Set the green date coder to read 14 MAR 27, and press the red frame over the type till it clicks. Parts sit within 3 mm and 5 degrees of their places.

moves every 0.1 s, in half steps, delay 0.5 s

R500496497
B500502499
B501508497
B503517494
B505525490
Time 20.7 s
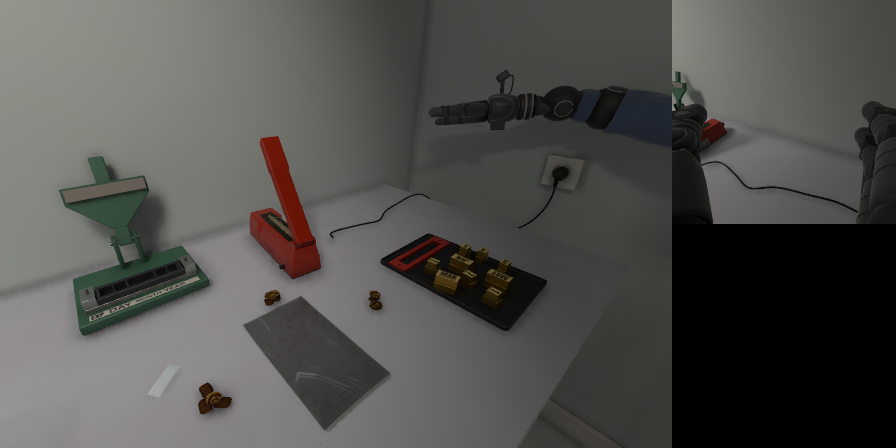C526 R570525460407513535537516592152t500408677i515590678m485590678e696532332

B506534487
B507541484
B508548481
B510554479
B511560477
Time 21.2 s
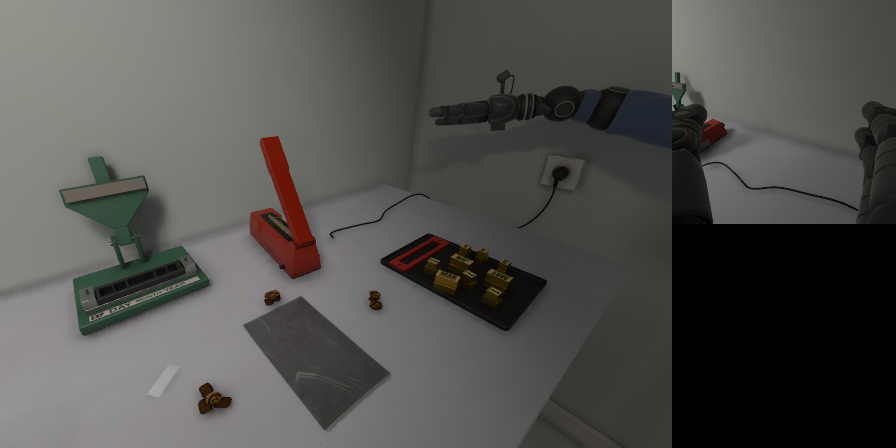C526 R569525459408513537538516591152t500408677i515590678m485590678e694532330

B512564476
B512568474
B513570473
B513572472
B513572472
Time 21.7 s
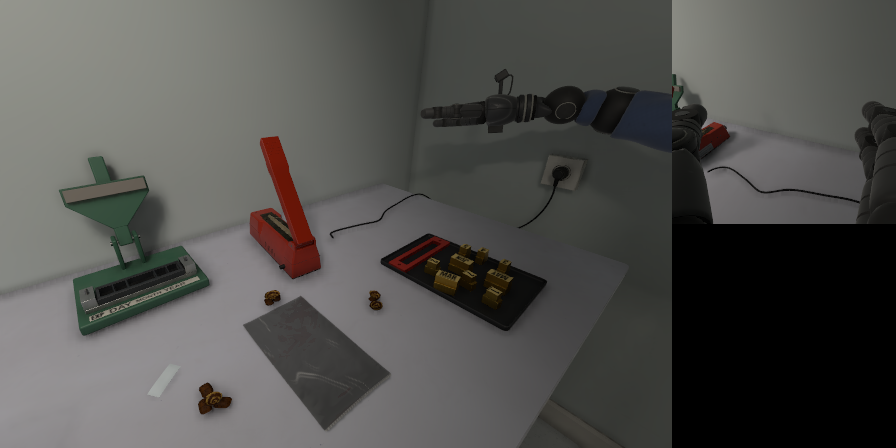C526 R563525450410513543544516588152t500408677i515590678m485590678e681532315

B513571473
B513570473
B512567474
B512563476
B511558478
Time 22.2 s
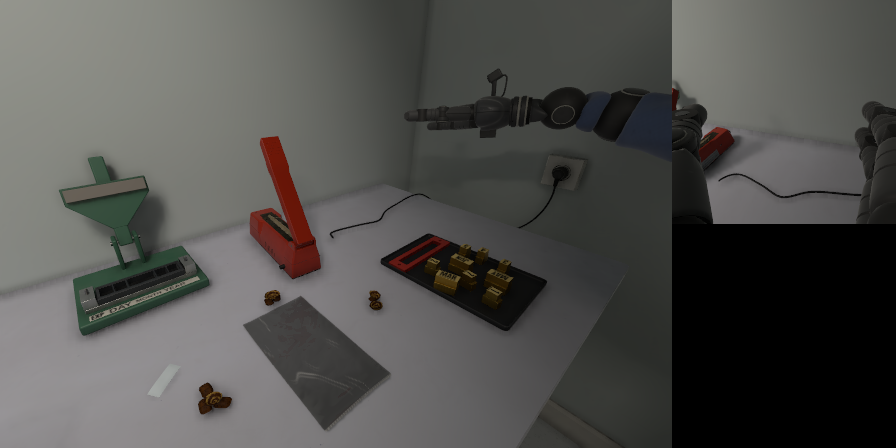C526 R553525437415513551553516584152t500408677i515590678m485590678e658532292

B509553480
B508547482
B507540484
B506532488
B504524491
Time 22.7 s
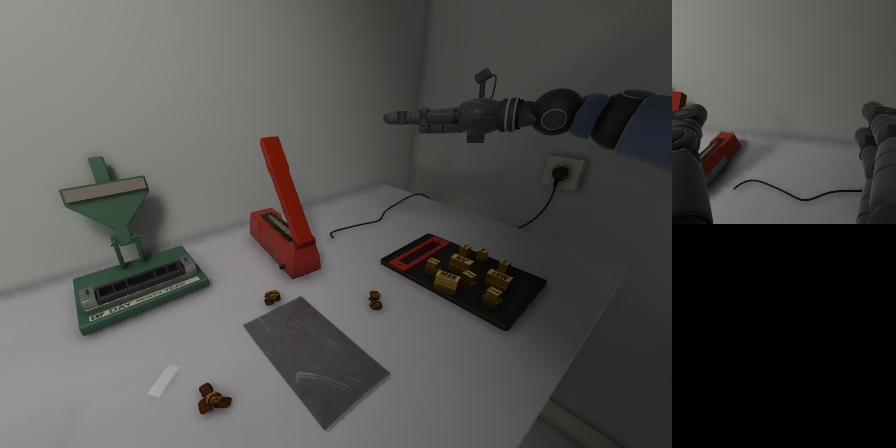C526 R542525426420513559560516578152t500408677i515590678m485590678e632532271

B503516494
hold
hold
hold
R503498494503500494500t500507500i500493500m500493500
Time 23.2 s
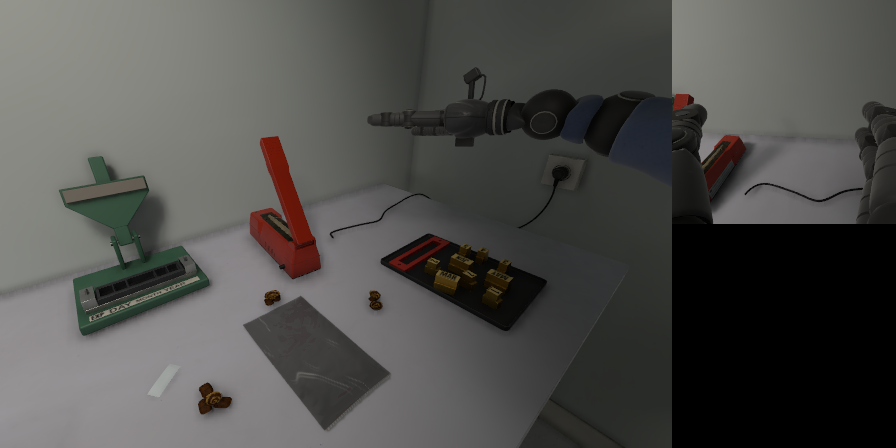C526 R536525420424513563565516575152t500408677i515590678m485590678e615532259

R506500489509498489500t500512500i500488500m500488500
R512502484515498478500t500511500i500489500m500489500
R519504483520498468500t500509499i500490499m500490499
R522506483526496457500t500507499i500490499m500490499
R526512482530492446500t500506500i500489500m500489500
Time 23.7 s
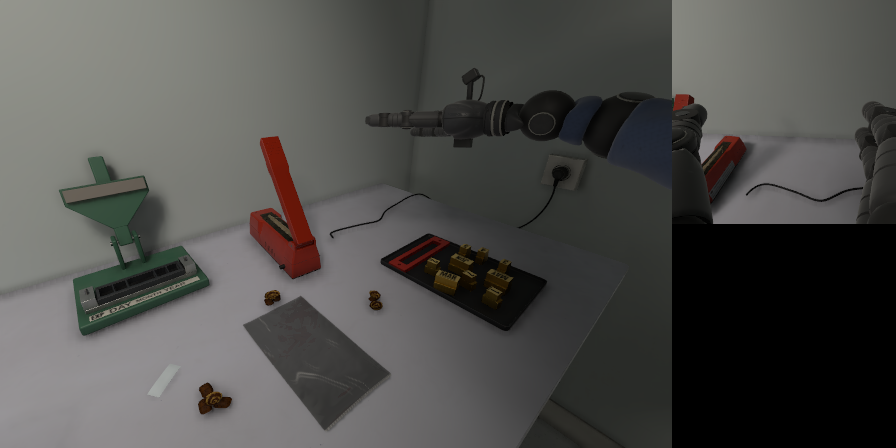C526 R535525420424513564565516574152t500408677i515590678m485590678e612532257

R528510480530490435500t500506500i500488500m500488500
R528512477531486427500t500507500i500488500m500488500
R525514477529484425500t500508500i500488500m500488500
R525514480525482423500t500508500i500488500m500488500
R524516479521478425500t500508500i500488500m500488500
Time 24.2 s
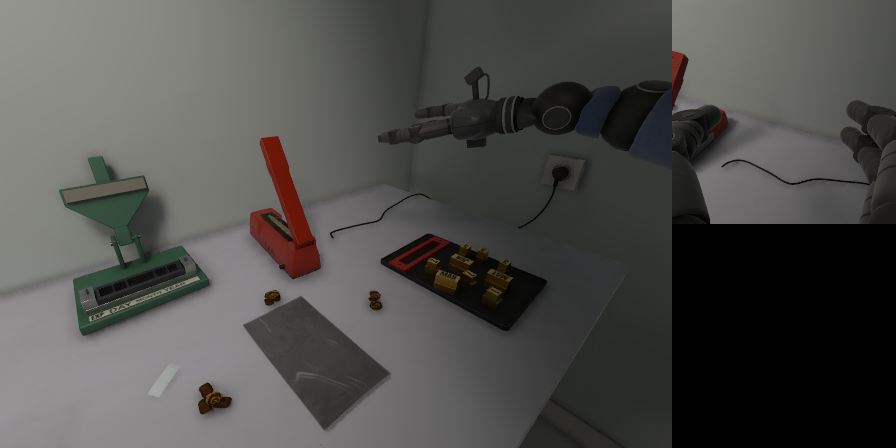C526 R540528416427522565563484576125t500424676i515572678m485572678e621531255

R524514481518476424500t500509500i500488500m500488500
R524516481515472424500t500509500i500488500m500488500
R524516481512468424500t500510500i500488500m500488500
R525518480511466426500t500510500i500488500m500488500
R524516481509464427500t500510500i500488500m500488500
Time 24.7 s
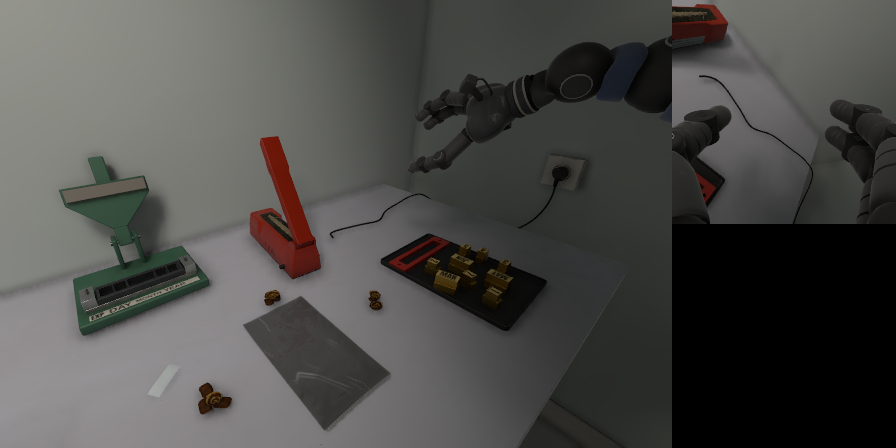C526 R548533411442550565523434571098t500435677i515555678m485555678e643525259

R524518481505460428500t500512500i500488500m500488500
R525520480504454429500t500512500i500489500m500489500
R528522480503448435500t500512500i500495500m500495500
R529524479503444441500t500512500i500496500m500496500
R529524479497442446500t500512500i500498500m500498500
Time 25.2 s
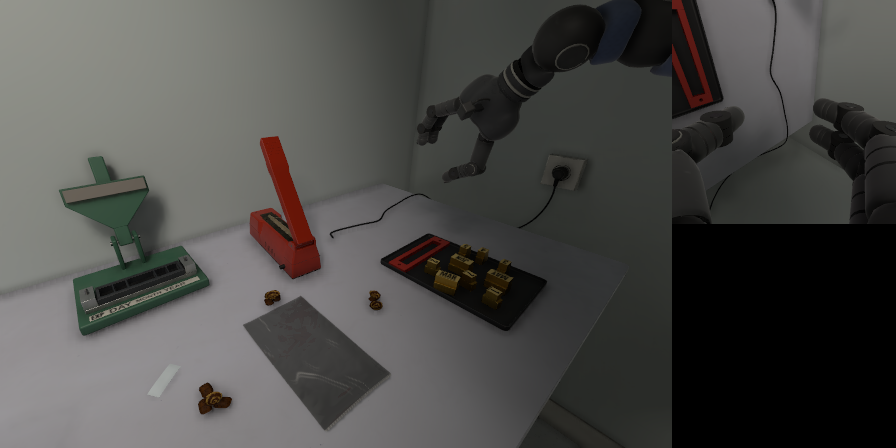C526 R555539407468573561455432558066t500449677i515537678m485537678e662512277

R528524480488442451500t500503499i500496499m500496499
R519516485483458464500t500512496i500488497m500488497
R510510491484474477500t500503500i500499500m500499500
R505506493484482482500t500512497i500493498m500493498
R500502494484484485500t500498502i500506502m500506502e474470558
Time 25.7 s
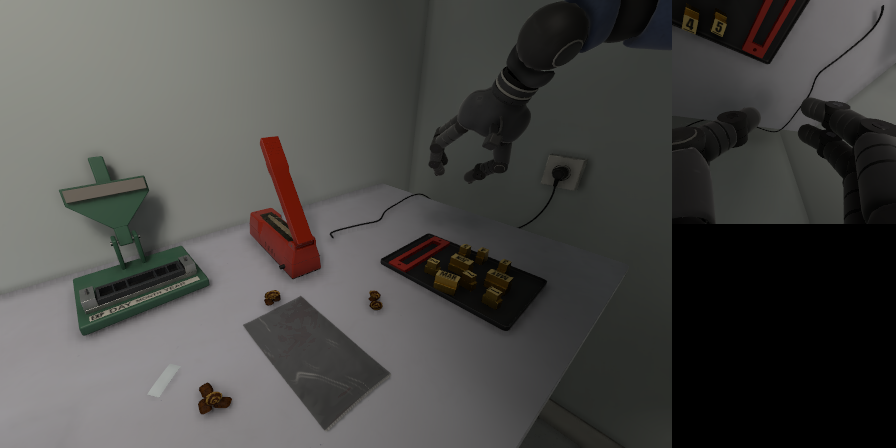C526 R564545402488582555406472521038t500466677i515526678m485526678e670498295

R502502493484484485500t500498501e497428583
R506502495484484485500t500496502e514398596
R509504495484484485500e510394591
R507504493482484486500i500501500m500501500e500402581
R505502493481484488500e491412570
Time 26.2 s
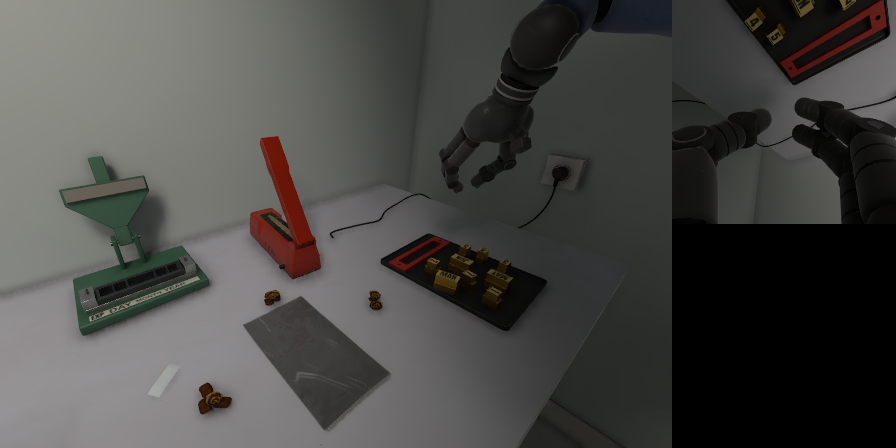C526 R568550399495590543400499492019t500478675i515519677m485519677e666492308

R505502493479484489500e484420563
R503502492479484489500e479424560
R506502495481484488500e475430555
R506504495478482488500e465436553
R506506492475480487500e459434553
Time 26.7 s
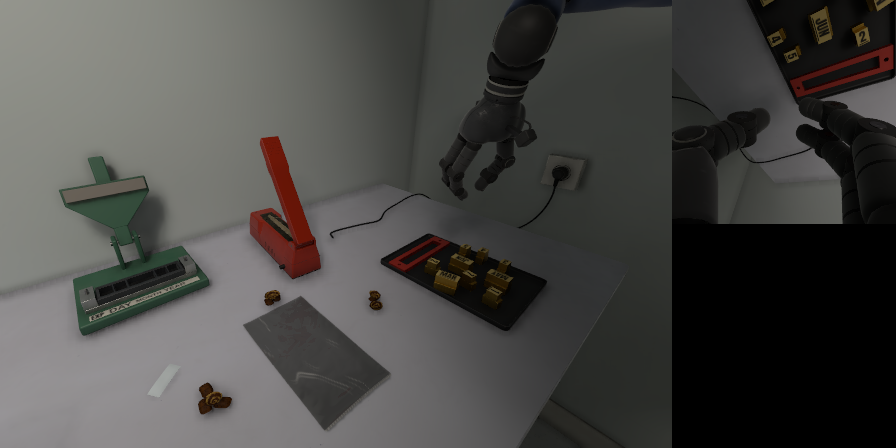C526 R571552398503595530404511476028t500474676i515524678m485524678e667469329

R507506493472478487500e453434553
R507504493472478487500e446436551
R507506493471476486500e438442548
R510510493464470487500e425440549
R512514492458464487500e405442550
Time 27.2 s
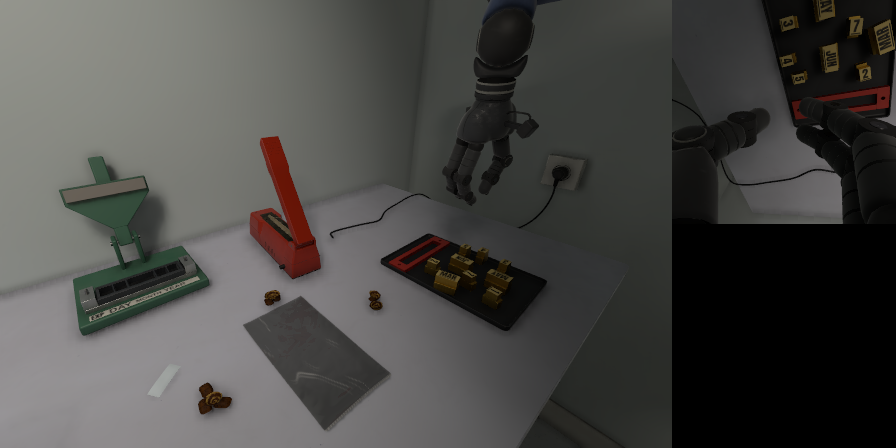C526 R573554397511598514410516459028t500474676i515524678m485524678e662450344

R516514491455460489500e393448548
R516518488452458492500e380460541
R519522488455460498500e384472532
R518524487463464501500e397484523
R515524489474474502500e422496512
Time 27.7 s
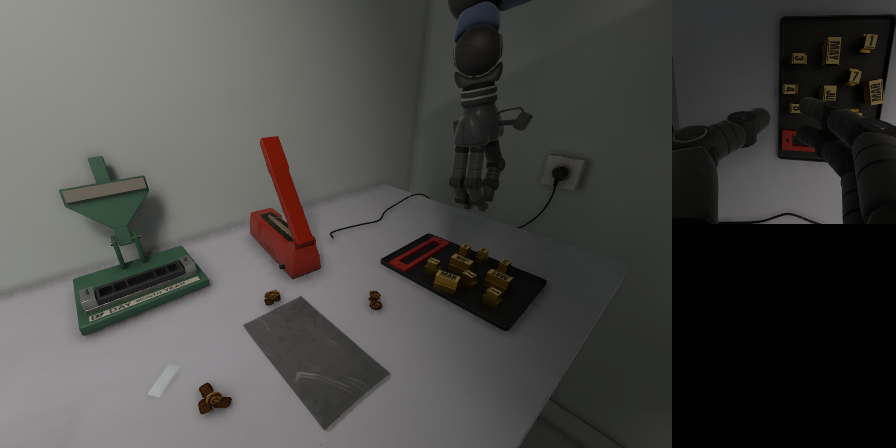C526 R576557395522597490425510434028t500474676i515524678m485525678e648433357

R509522492486484502500e440506508
R505516493493492501500e462508502
hold
hold
hold
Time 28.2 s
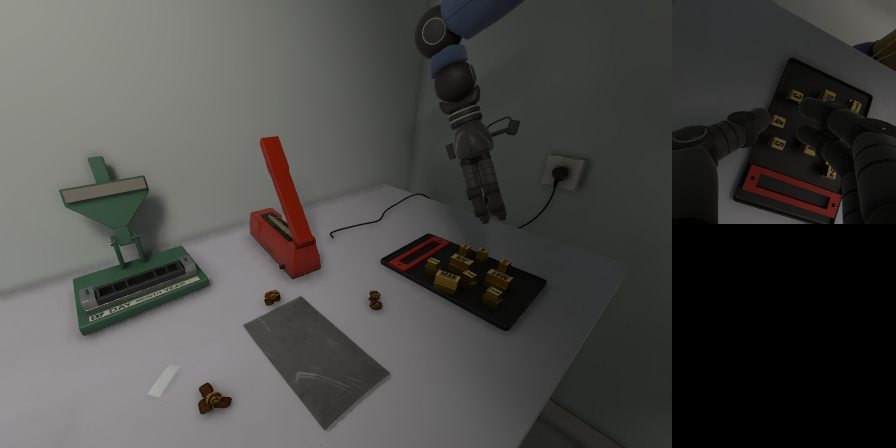C526 R581563392533587464452483414028t500474676i515525678m485525678e622422367

hold
hold
R499494496
R497494494
hold
hold
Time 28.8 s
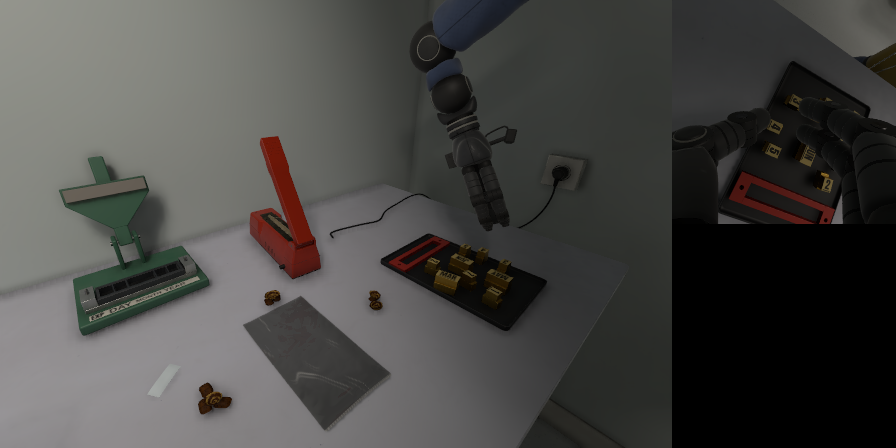C526 R582566391534586462457478413028t500474676i515525678m485525678e615422368

R500506497
R500516497500498500500e472510501
R500530497e459510502
R499540499
R500546497501498499500
R503544497
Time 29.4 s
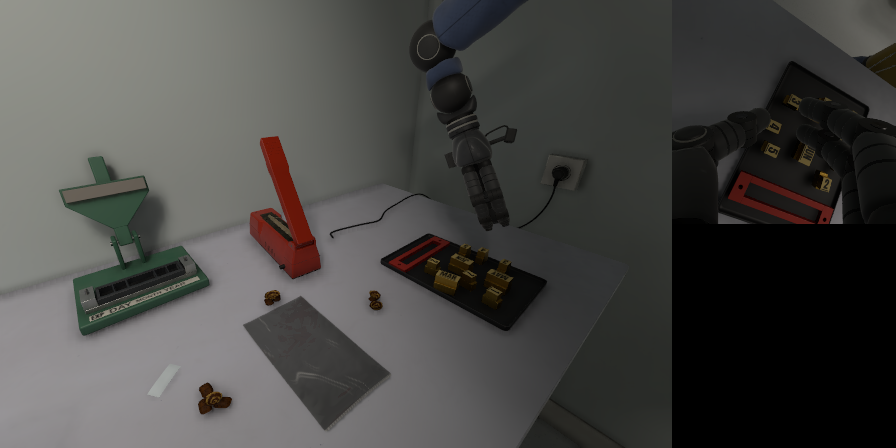C526 R582566391534586462457478413028t500474676i515525678m485525678e615422368

R500538497
R500532497
R500522497
R499514496
hold
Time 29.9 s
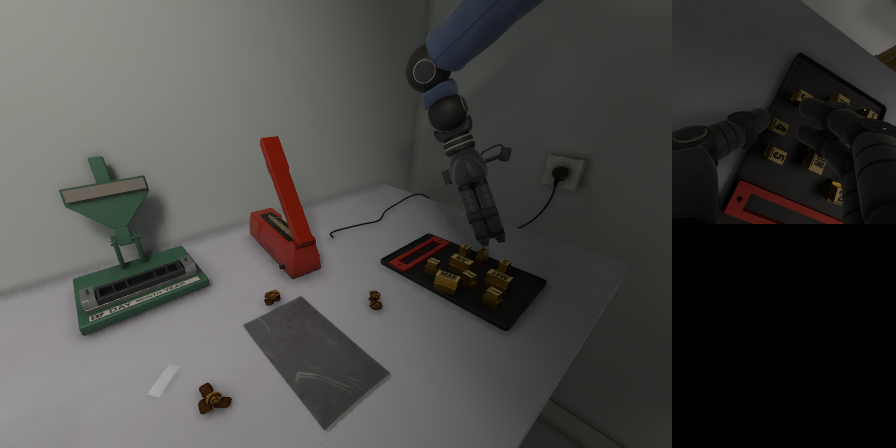C526 R582576391535585462458478412028t500474676i515525678m485525678e608425368

R500498497
hold
hold
Rt500504500i500495500m500495500
Rt500510500
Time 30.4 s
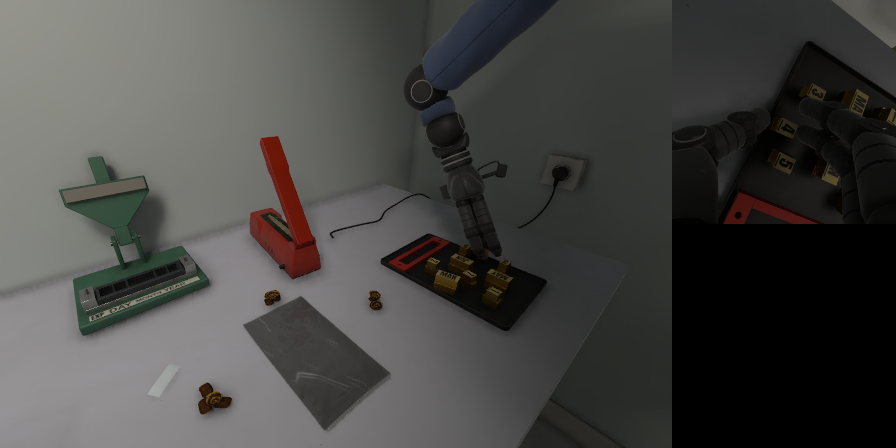C526 R582583391535586462458478412028t500474676i515525678m485525678e605432366

Rt500505500i500495500m500495500
Rt500505500i500494500m500500499
Rt500503500i500495500
Rt500503499i500498499m500496499
Rt500507497i500496498m500492498
Rt500510496i500494497m500489497
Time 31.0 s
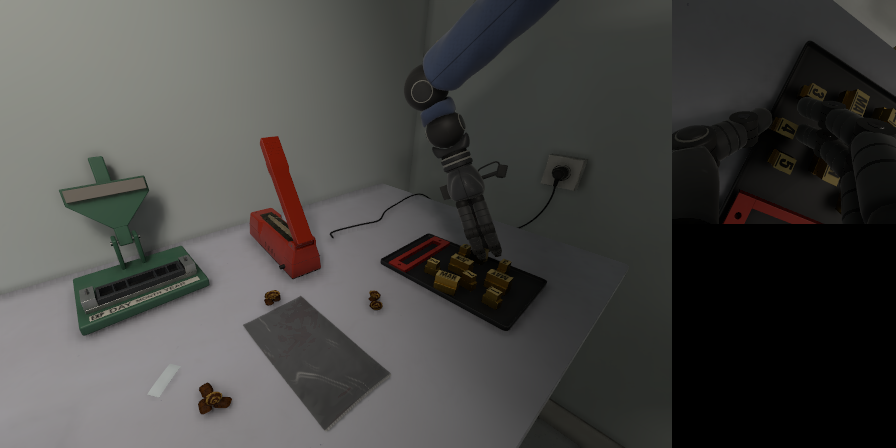C526 R582583391535586462458479412022t500478676i515522678m485522678e605432366

R499494496t500507497i500496498m500492498
R499486496t500507498i500497499m500491498
R496474496503502500500
R486458488507504502500m500490497
R474446480511506501500i500499500m500489497
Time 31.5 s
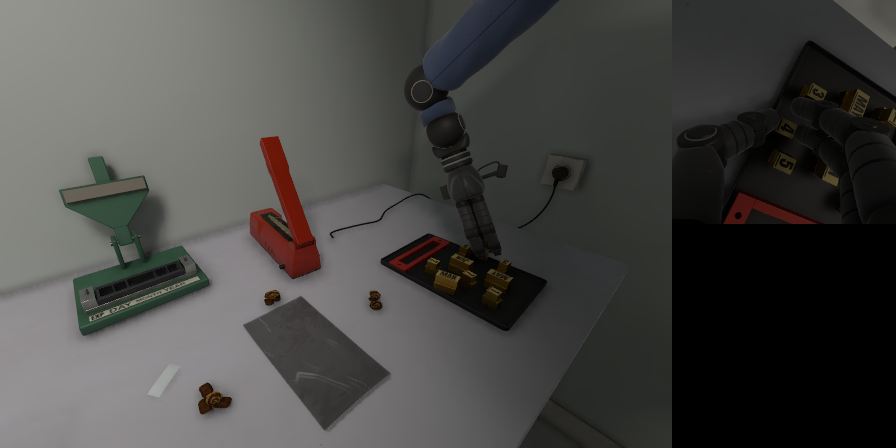C526 R582583391535586462458479412012t500484676i515516677m485520678e605432366

R452442468520512504500t500508497i500498500m500488496
R427442458532516509500t500509496i500497499m500487496e562452503
R413452452544520516500t500511495i500496499m500486495e574458498
R402460451554524524500e574474492
R400470452556526533500m500485495e574492487
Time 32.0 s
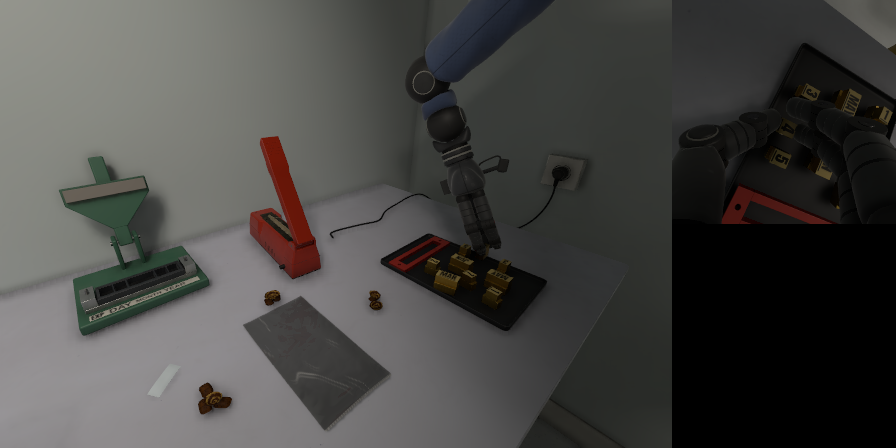C526 R581579390535587464457480412008t500486676i515511676m485520679e609428367

R396476454556526541500t500510496e569508484
R395482455554528548500e560526480
R393484456551528551500e546542480
R389486458543526553500e535554479
R386488460535526554500e521564478
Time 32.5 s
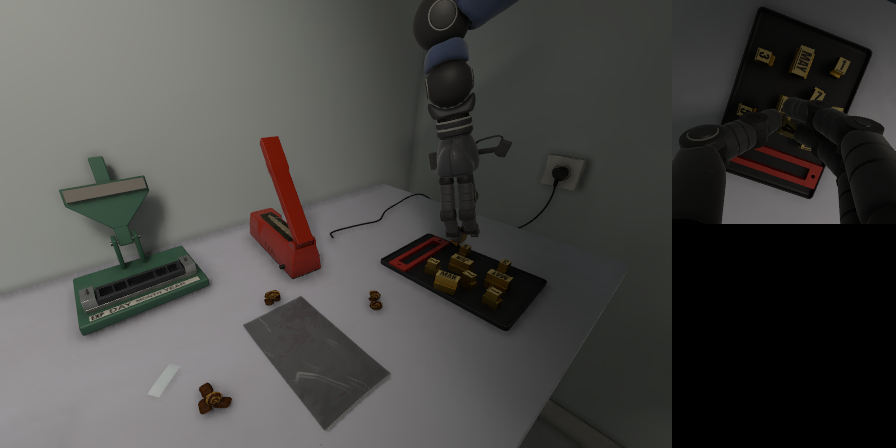C526 R562567381521597491445504417005t500486675i515508675m485520679e626416367

R383490463519526548500e495562486
R379490464504526540500e465554494
R373492469491524532500e445550499
R369494468486524529500e434550498
R368496471483524526500e427550496
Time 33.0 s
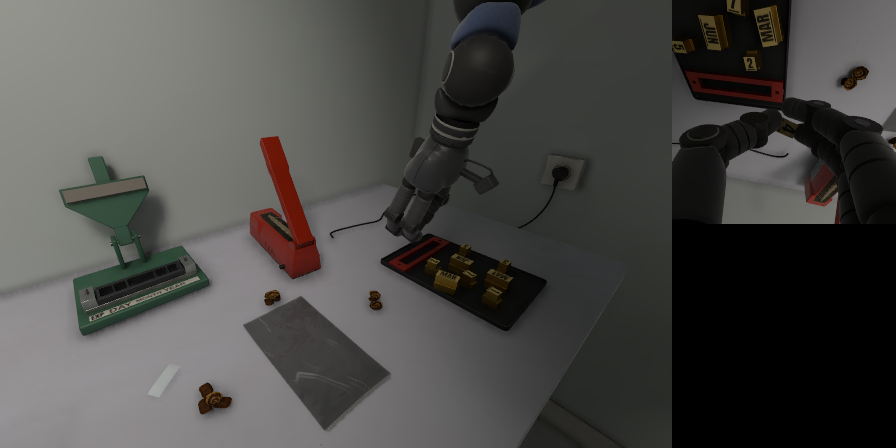C526 R533562371486592535423512438005t500487675i515507675m485521679e637423363

R368494471480524526500e425548495
R371494474473524524500t500509497m500484494e427544493
R374492477466522522500e430538491
R372492481455520519500e427532491
R372496484447518516500e420530489
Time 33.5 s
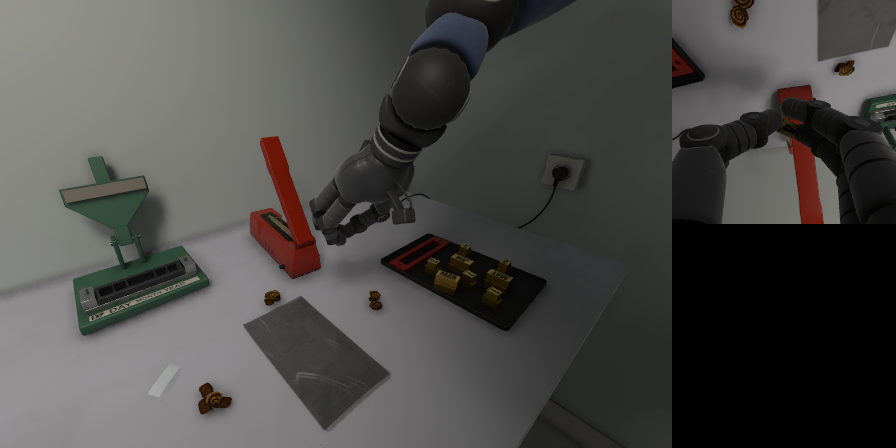C526 R500560363467583544410485459005t500487675i515507675m485521679e625437362

R375498487441518510500e413528487
R373496488439518507500e398528482
R370498491440520503500e381526476
R374502492442520498500e366522468
R381504494452518495500
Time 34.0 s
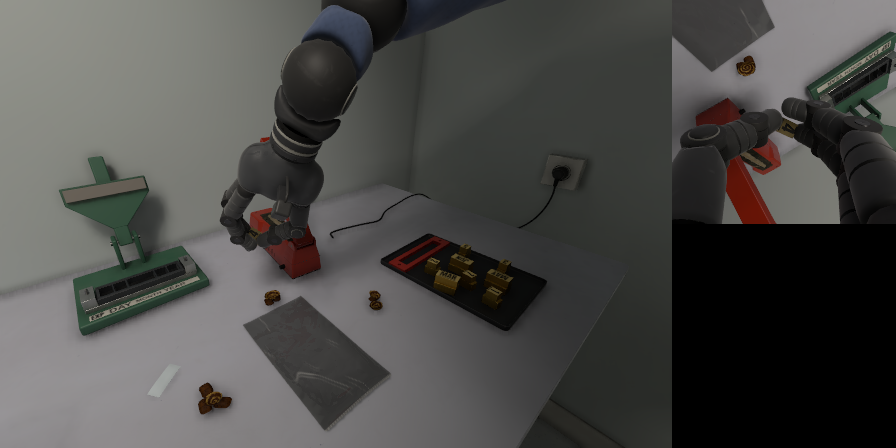C526 R466559357458586528409460488005t500487676i515507675m485520679e604448360

R390504497462516494500
R408508500475514496500
R429512502486510496500t500510496i500499499m500482493
R456514502493506498500
R474512502
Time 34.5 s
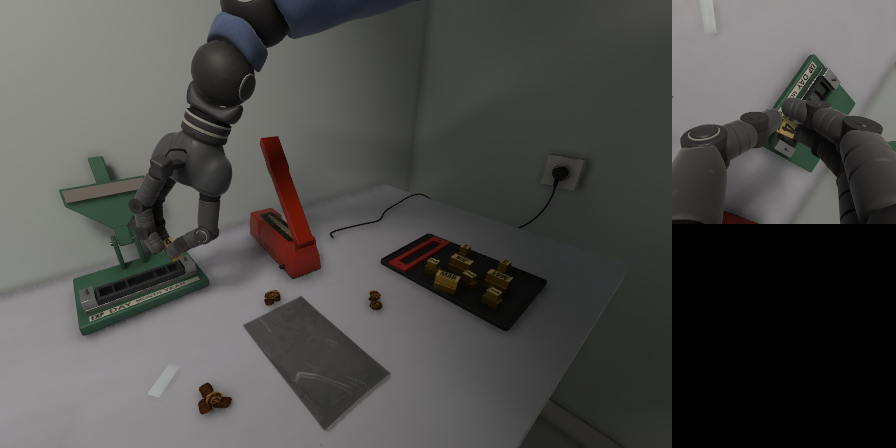C526 R432560354456589488412460527005t500487676i515507675m485520679e575455355

R491508502
hold
hold
hold
hold
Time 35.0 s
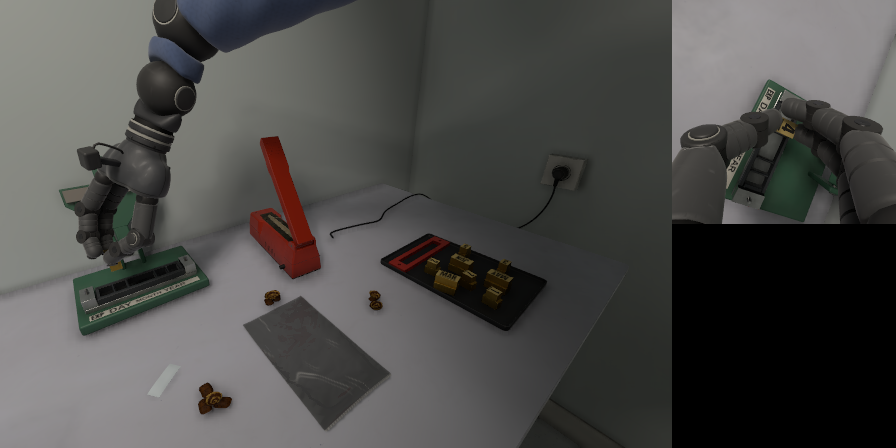C526 R410563354457586472415472544004t500487676i515506674m485520679e546456345

hold
R499500499
hold
R500498497
hold
hold
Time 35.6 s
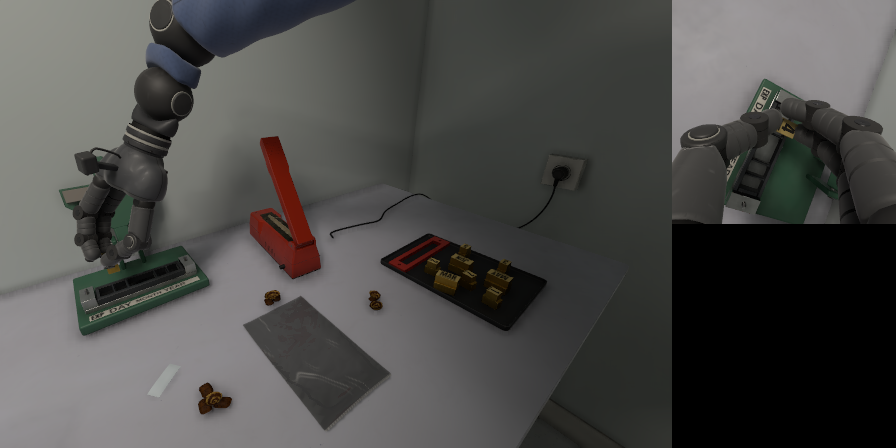C526 R409565354457586473415471544004t500487676i515506674m485520679e545456344

R499502499501500499500
R497508500
R496514501503502497500
R494520503503502497500
R494522503503500497500
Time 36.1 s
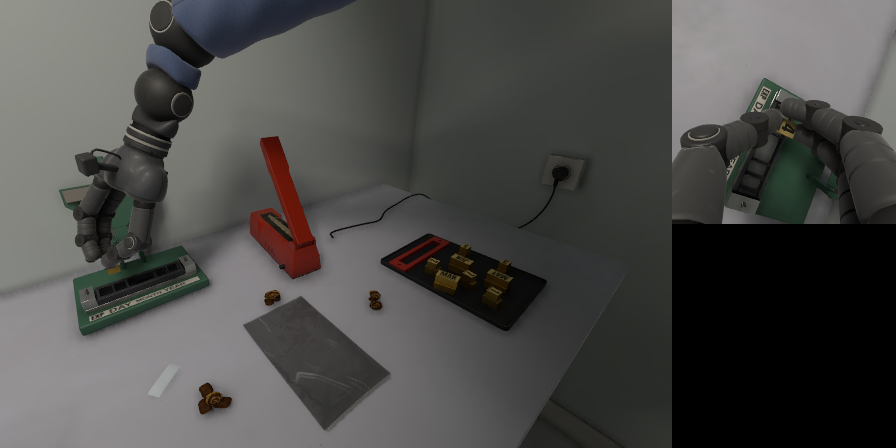C526 R409565354457586473415471544004t500487676i515506674m485520679e544456344

R497522503503500497500
R497520500
R500516497501500499500
R501514499
R500510497
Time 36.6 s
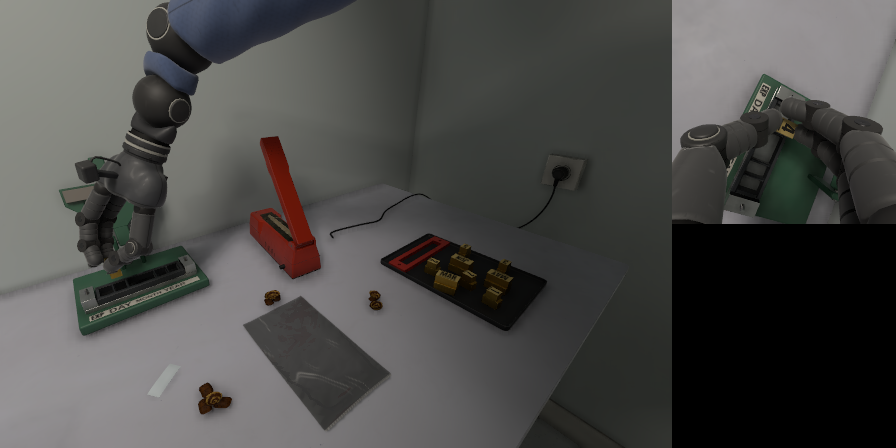C526 R408569355458587474415472545004t500487676i515506674m485520679e541457342

R500512497t500509497i500500501
R503514497
R503514497
R503514500t500507497m500480492
hold
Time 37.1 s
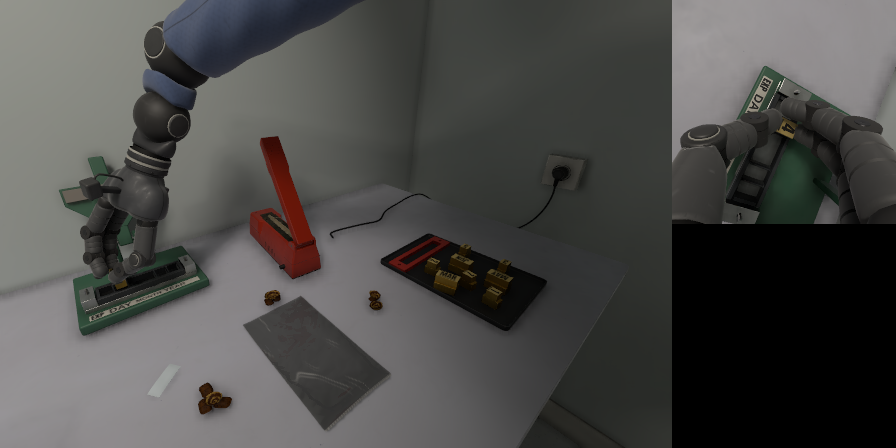C526 R408574356459588475414473544004t500487676i515506674m485520679e537458339

hold
hold
hold
hold
hold
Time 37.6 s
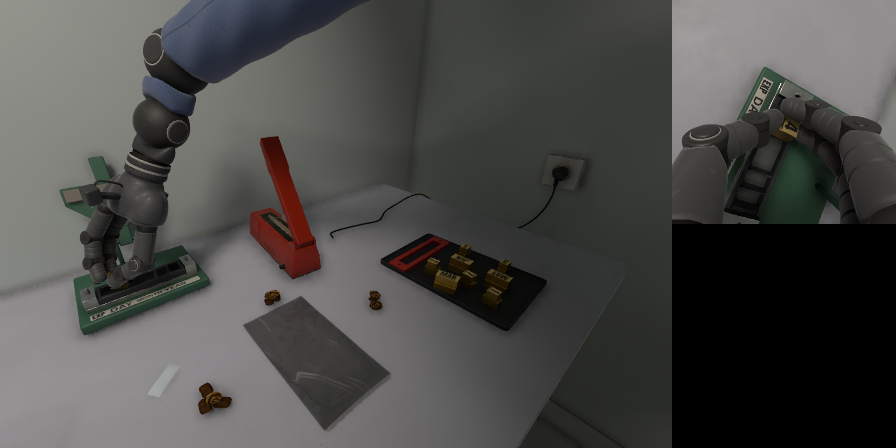C526 R407576356459588475414472544003t500488676i515506675m485521679e536459337

hold
hold
R504504499
R504502499
R504498499
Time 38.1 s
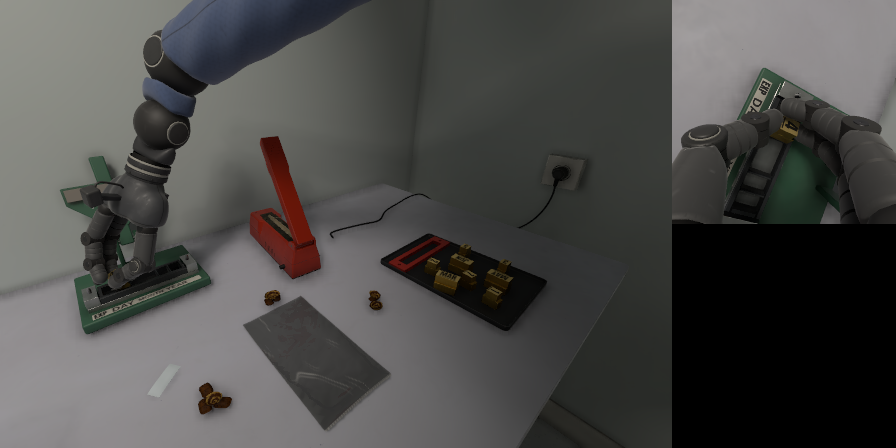C526 R407577356459588475414473544003t500488675i515506675m485521679e536459337

R504494499
R503488497
R502482496e491490505
R499478496e494486505
R500478497
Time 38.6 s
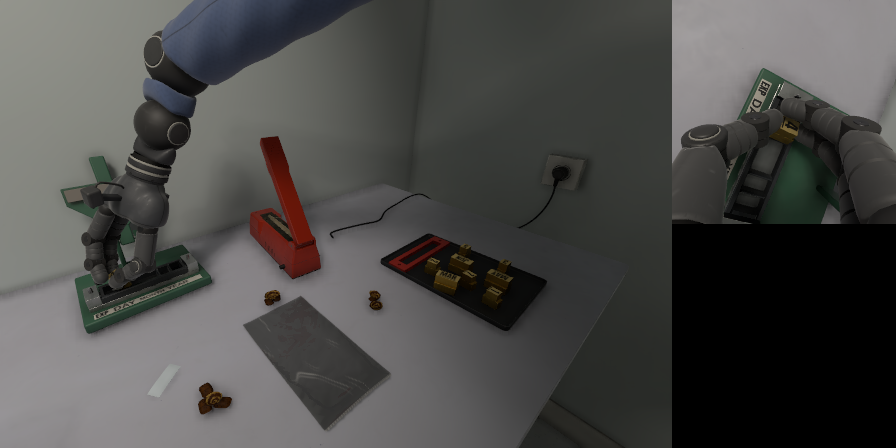C526 R407577356459588475414473544004t500488675i515506675m485521679e536459337

R500484497
R500490497
R500494497
hold
hold
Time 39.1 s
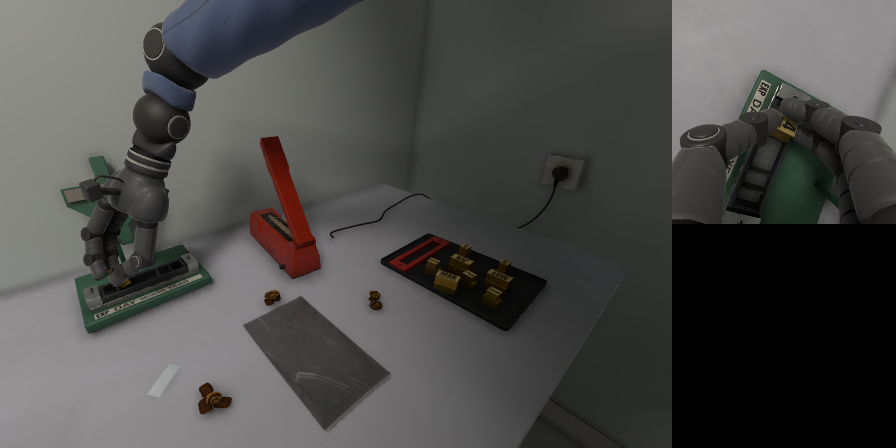C526 R408574356459588475414473544005t500486676i515506675m485519678e538458339

R503500500501498499500
R504502502504496499500
R506504503506494500500
R506508503506494500500
R504510502
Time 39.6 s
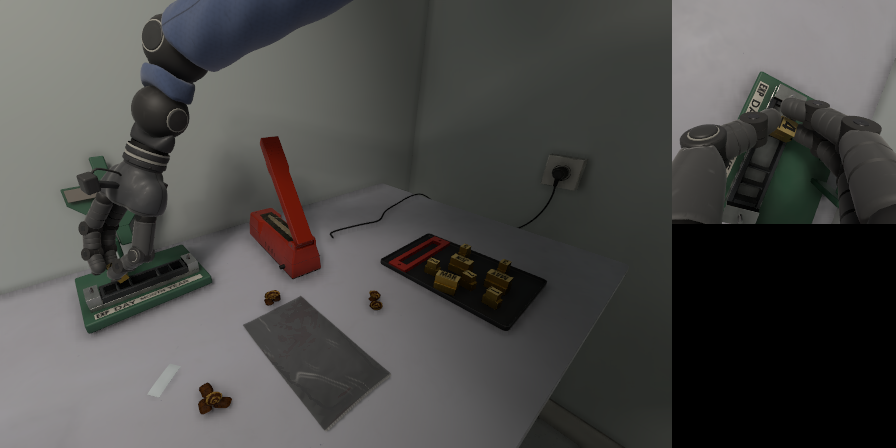C526 R408572356459588475414473544005t500486676i515506675m485519678e538457340

R501512499
R500512497
R500512497
R501512499
R503514500
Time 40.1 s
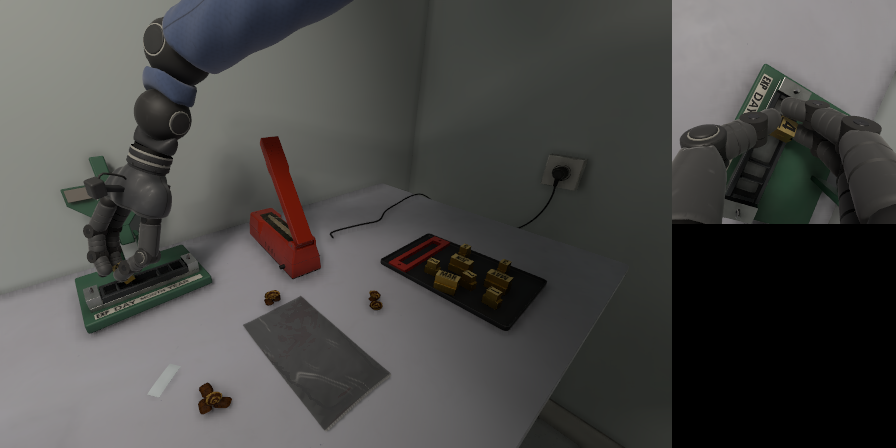C526 R409574358460589477413472540005t500486676i515506675m485519678e538457340

hold
hold
Rt500512495m500486496
hold
hold
